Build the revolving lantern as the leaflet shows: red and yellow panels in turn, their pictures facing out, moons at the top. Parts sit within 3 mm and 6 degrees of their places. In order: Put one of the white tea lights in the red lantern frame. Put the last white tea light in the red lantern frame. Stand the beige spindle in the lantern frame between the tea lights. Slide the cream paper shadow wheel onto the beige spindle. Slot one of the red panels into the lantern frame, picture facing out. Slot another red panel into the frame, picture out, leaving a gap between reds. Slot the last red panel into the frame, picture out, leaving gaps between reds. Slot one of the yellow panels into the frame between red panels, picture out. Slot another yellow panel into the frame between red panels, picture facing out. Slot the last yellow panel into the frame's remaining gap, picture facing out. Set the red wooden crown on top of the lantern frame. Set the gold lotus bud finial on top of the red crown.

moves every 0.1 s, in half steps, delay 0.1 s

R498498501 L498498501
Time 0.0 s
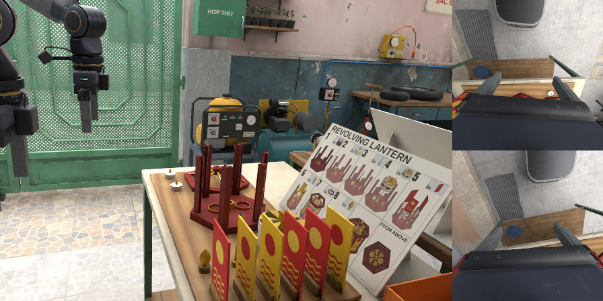C518 R426559364500600500477500597110e363466332 L422557454500600500477500597110e354468478

B503501501
B512504503
B524507506
B535511509
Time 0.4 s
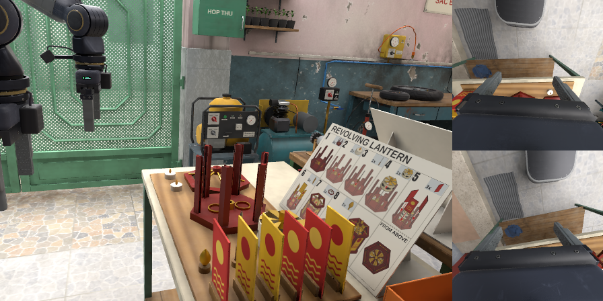C518 R427558365500600500477500597110e365466334 L423556455500600500477500597110e355468480

B544514511
B552517513
B558519515
B563521517
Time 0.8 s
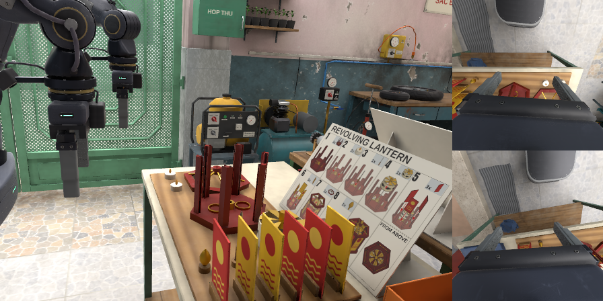C518 R448559381500600500473500596110e383466345 L440557470500600500473500596110e369468490

B563520517
L498500501 B561519516
B559519515
B552517513
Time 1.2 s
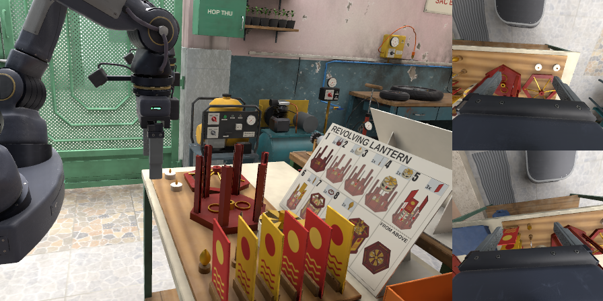C518 R470559399500600500469500595110e410466362 L459557488500600500469500595110e389468507

B545515511
B534511509
B523507506
B512503503
